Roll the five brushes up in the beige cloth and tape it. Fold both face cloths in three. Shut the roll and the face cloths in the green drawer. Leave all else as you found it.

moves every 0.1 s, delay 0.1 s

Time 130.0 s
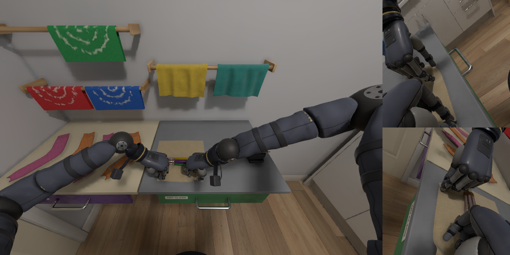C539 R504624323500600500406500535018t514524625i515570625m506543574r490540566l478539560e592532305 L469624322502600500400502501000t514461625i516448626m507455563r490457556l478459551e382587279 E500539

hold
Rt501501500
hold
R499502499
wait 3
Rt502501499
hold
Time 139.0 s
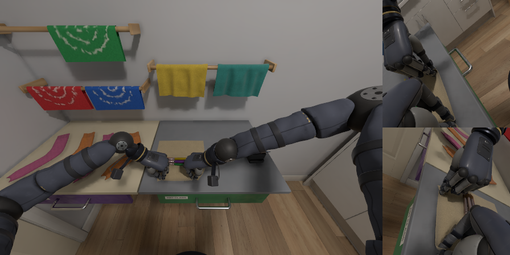C539 R502624323499600500406499535000t514538625i517551626m506545563r490542557l479542551e592533305 L470624322502600500400502501000t514461625i516448626m507455563r490457556l478459551e382587279 E500539

R498493502 L500492503
R498492503499501500500r500501499 L500490504
R499491505498501500500 L500490505498499500500
R499492506498502500500 L500491506497498500500
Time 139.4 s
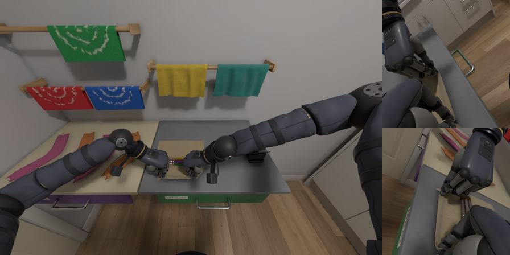C539 R501621324499600499407499536000t514538625i517551625m506545563r490543556l478542551e590529305 L470621324502600500400502501000t514461625i516448626m507455563r490457556l478459551e383586281 E500539

R499492508497503500500 L501491507497497500500
R500492508496503500500e499497499 L501491508496497500500
R500491508496503500500e504502499 L500492508496497500500
R501492508496503499500e505507500 L500493508496496501500
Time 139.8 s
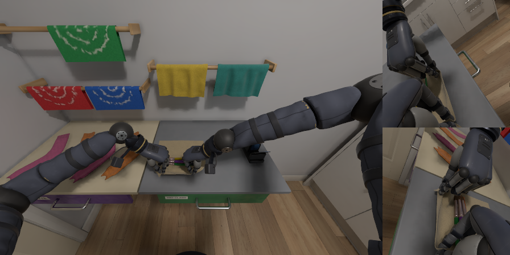C539 R501617327499600494408501539000t514539625i517551625m506545563r490543556l478542551e590527304 L470617327502600494400502496000t514461625i516448626m507455563r490457556l478459551e385585284 E500539

R500493509496504499500e505509501 L500493509496496501500
R500495510495504500500 L501495510495496501500
R500496511495504500500 L500496511495496501500
R500496510495504499500e502511503 L500496510495496500500
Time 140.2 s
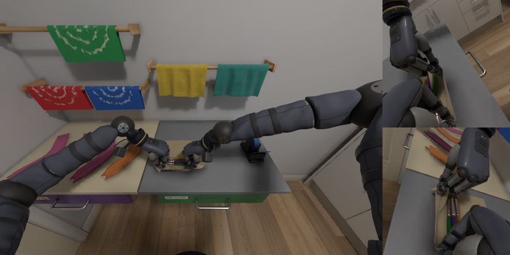C539 R501615331499599488410505544000t515539625i517551625m506545563r490543556l478542551e592531305 L470614331501599487400500490000t514461625i516448626m507455563r490457556l478459551e387584287 E500539

R500495510495504499500e502512503 L500495510495496500500
R501496509495504500500e502511502 L500496509496496501500
R500497507497503500500e503509501 L500497507497497501500
R500499504498502500500e502507501 L500498504
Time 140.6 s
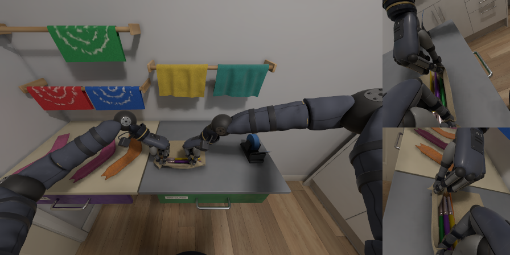C539 R501613334499598480413509549000t515539625i517551625m506545563r490543556l478542551e593536306 L470613334502598481401499485000t514461625i516448626m507455563r490457556l478459551e389583290 E500539

Re500503501 L500499502499499500500
hold
hold
hold
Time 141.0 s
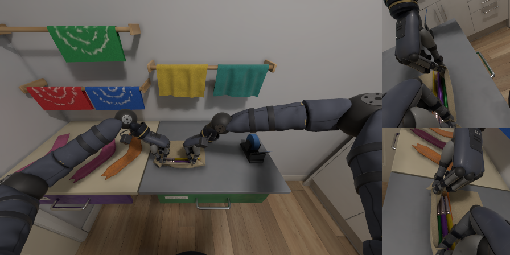C539 R501613335499598479414509550000t515539625i517551625m506545563r490543556l478542551e593537306 L470613335502598479401498483000t514461625i516448626m507455563r490457556l478459551e390583290 E500539

hold
R500499500
L500500500500499500500
R500500501499501500500 L500500501499497500500
R501500502498503500500 L500500502498494501500
R501500504498504500500 L499500504498490502500
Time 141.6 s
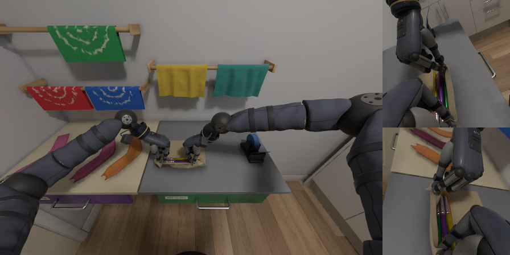C539 R501613336498597478415510551000t515539625i517551625m506545563r490543556l478542551e593537306 L470613336502597478402497479000t514461625i516448626m507455563r490457556l478459551e390583290 E500539

R501500505497505500500 L499500504497487503500
R501500504496505500500 L499500504496486503500
R501500504496505500500 L500500505496486502500
R501500505497506500500 L500500505496486502500
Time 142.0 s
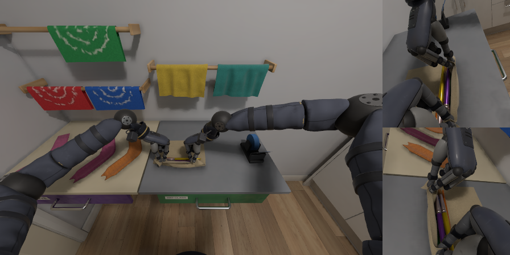C539 R502613337496596473419513557000t515539625i517551625m506545563r490543556l478542551e592537306 L470613338503596473409492460000t514461625i516448626m507455563r490457556l478459551e389582290 E500539

R501500505497506500500 L499500505496486503500
R501500505497505500500 L499500505497486503500
R501500505496506500500 L499500505496486503500
R501501505496507500500 L499500505496486502500
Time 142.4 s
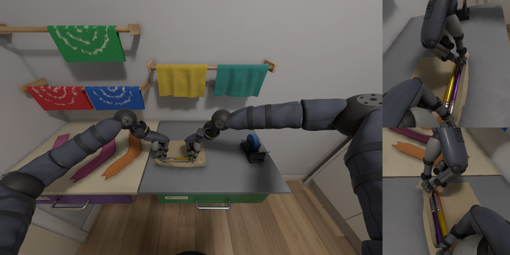C539 R502613340494595468424516563000t515539625i517551625m506545563r490543556l478542551e592538307 L469613340506595468420485442000t514461625i516448626m507455563r490457556l478459551e389581290 E500539

R502502505496509500500 L499501506496486502500
R502502505495511499500 L499502506495486502500
R502502506495513498500 L499503506495486502500
R502503507495514498500 L498503506495486502500
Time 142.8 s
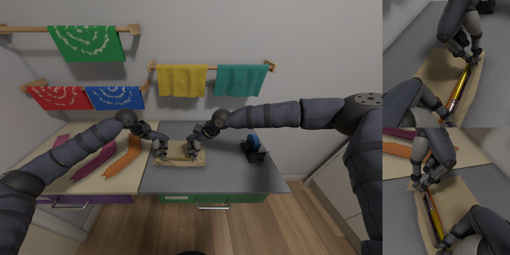C539 R502614342489592463436522573000t515539625i517551625m506545563r490543556l478542551e590536307 L469613342510592463434479428000t514461625i516448626m507455563r490457556l478459551e389581291 E500539

R502504507495514498500 L498503506494487502500
R503504506494513498500e493493501 L498504507494487502500
R503504506494513498500 L498504507495486502500e501497503
R503504507495514498500 L498505506495486502500e501498502
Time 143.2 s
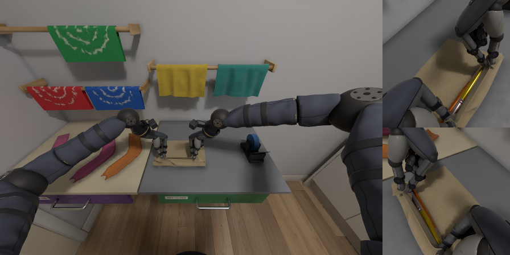C539 R503615344483589458452530583000t515539625i517551625m506545563r490543556l478542551e587534307 L469615345516589458451470418000t514461625i516448626m507455563r490457556l478459551e390580292 E500539

R502505506494514498500 L497505506494487502500e502497503
R503506506494513498500 L498506506494487502500e504499504
R503506506495511498500 L498505506495488503500
R502505504496508498500 L498505504496491502500
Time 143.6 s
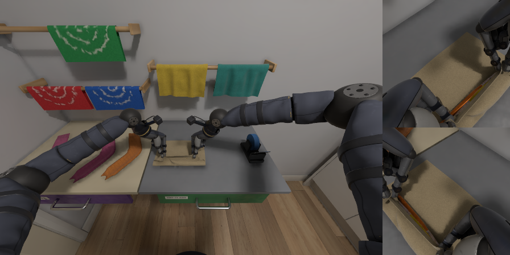C539 R504617347477586454470538587000t515539625i517551625m506545563r490543556l478542551e585533308 L468617347522586454469462413000t514461625i516448626m507455563r490457556l478459551e392580294 E500539

R502503503497505498500 L498503503498495501500
R501501501499503499500 L499501501499498501500
L499500500
R501500499
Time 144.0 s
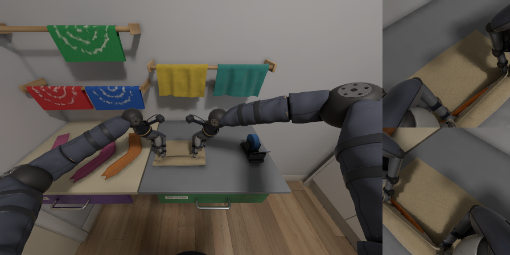C539 R504618348476585454475541588000t515539625i517551625m506545563r490543556l478542551e583532309 L468618348523585453473460412000t514461625i516448626m507455563r490457556l478459551e392580294 E500539

hold
hold
hold
hold
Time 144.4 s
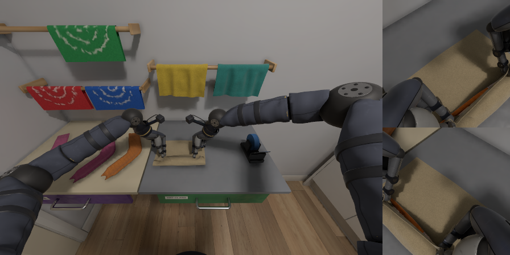C539 R504618348476585454475541588000t515539625i517551625m506545563r490543556l478542551e583532309 L468618348523585453473460412000t514461625i516448626m507455563r490457556l478459551e392580294 E500539

hold
hold
hold
hold
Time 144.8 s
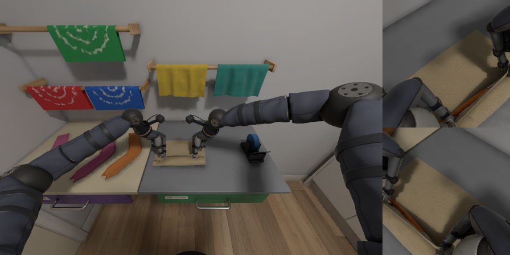C539 R504618348476585454475541588000t515539625i517551626m506545563r490543556l478542551e583533309 L468618348523585453474460412000t514461625i516448626m507455563r490457556l478459551e392580294 E500539

hold
hold
hold
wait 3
R501500501499500500500 L499501501499499500500
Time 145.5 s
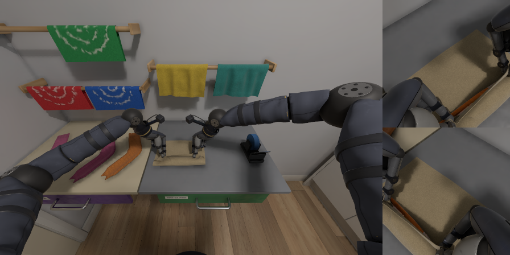C539 R504618348476585454475541588000t515539625i517551626m506545563r490543556l478542551e583533309 L468618348523585453474460412000t514461625i516448626m507455563r490457556l478459551e392580294 E500539

R501501503497502499500 L499502503497498501500
R501503505495504499500 L499502504495496502500
R501504506494505498500 L499503506494495502500
R502504506495504498500 L498504506495496501500
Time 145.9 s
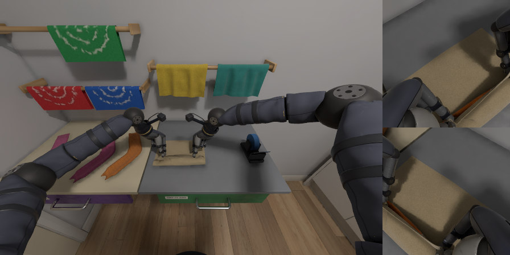C539 R504619349474582450481547586000t515539625i517551626m506545563r490543556l478542551e581535310 L468619350525583449479453414000t514461625i516448626m507455563r490457556l478459551e395580296 E500539

R502504505495503499500 L498504505495497501500
R501505504495502499500 L498505505495497502500
R501505504495502499500 L498505505496498502500
R502504504497501499500 L499505504497499501500
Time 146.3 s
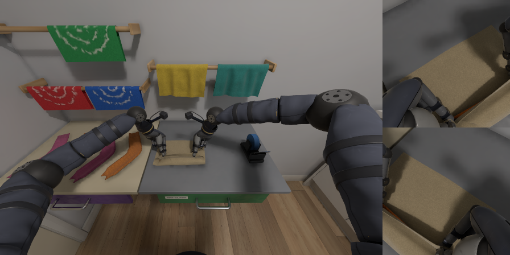C539 R504621351473579445485553583000t515539626i517551626m506545563r490543556l478542551e579538312 L468621352526579445484447417000t514461625i516448626m507455563r490457556l478459551e397580298 E500539

R502504502498501499500 L499503502497499501500
R501502501 L498502501
hold
hold
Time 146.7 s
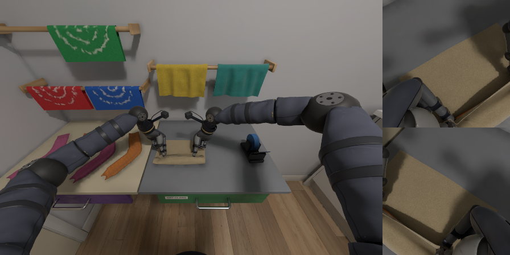C539 R504622352473578444487555582000t515539625i517551626m506545563r490543556l478542551e578539312 L468621352526578443486445418000t514461625i516448626m507455563r490457556l478459551e399580299 E500539

hold
hold
hold
hold
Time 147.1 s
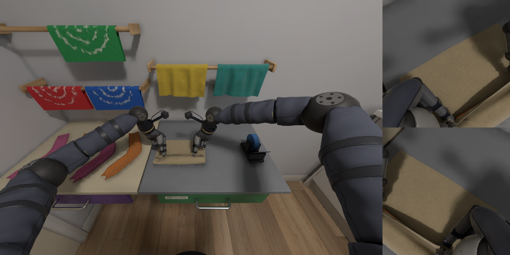C539 R504622352473578444487555582000t515539625i517551626m506545563r490543556l478542551e578539312 L468622352526578443486445418000t514461625i516448626m507455563r490457556l478459551e399580299 E500539

hold
hold
hold
hold
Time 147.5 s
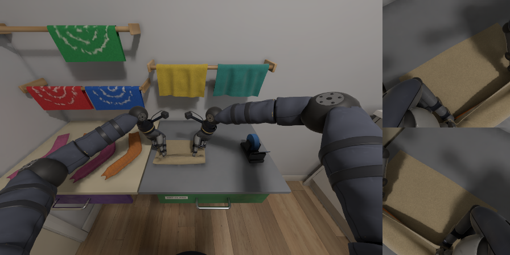C539 R504622352473578444487555582000t515539625i517551626m506545563r490543556l478542551e578539312 L468622352526578443486445418000t514461625i516448626m507455563r490457556l478459551e399580299 E500539

hold
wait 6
R501500500 L500500499
R500501500 L501501499
R499501500 L501501500
